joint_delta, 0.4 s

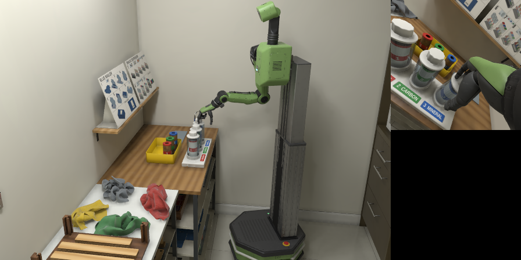R joints -16 16 116 -59 19, 414 -250 197, 10 -6 -99, 98 -17 11, 49, tips 15 -1 124, 18 82 126, 6 43 74, -10 40 66. Torso joints 939. Base. Camera 834 2261 1141, -13 -92 -37, -99 14 -1

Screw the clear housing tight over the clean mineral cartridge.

R550513455445570507t500500500i500515500m500500501r500501500 B500500499
